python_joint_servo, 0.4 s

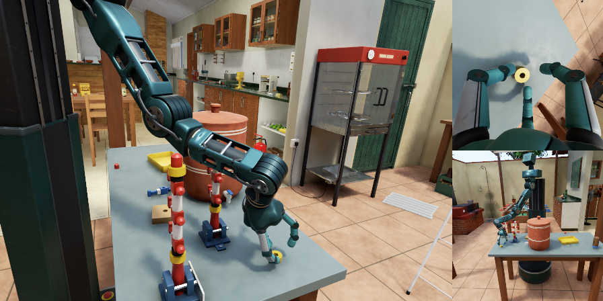R joints 28 31 47 28 -98 15, 539 -140 36, 42 7 -91, 58 -79 21, 49, tips 0 -33 153, 29 16 153, -28 16 153. Torso joints 736. Base. Camera 400 -697 456, 0 95 -30, 100 1 4
arm.servo_j([0.482, 0.543, 0.829, 0.496, -1.708, 0.263])
arm.gripper.move(0.049)
arm.move_thumb(0.000, -0.033, 0.153)
arm.move_index(0.029, 0.016, 0.153)
arm.move_middle(-0.028, 0.016, 0.153)
torso.move(0.736)
base.move(0.000, 0.000, 0.000)

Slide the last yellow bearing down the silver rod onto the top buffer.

arm.servo_j([0.471, 0.615, 0.630, 0.494, -1.591, 0.211])
arm.gripper.move(0.033)
arm.move_thumb(0.000, -0.025, 0.152)
arm.move_index(0.021, 0.012, 0.152)
arm.move_middle(-0.021, 0.012, 0.152)
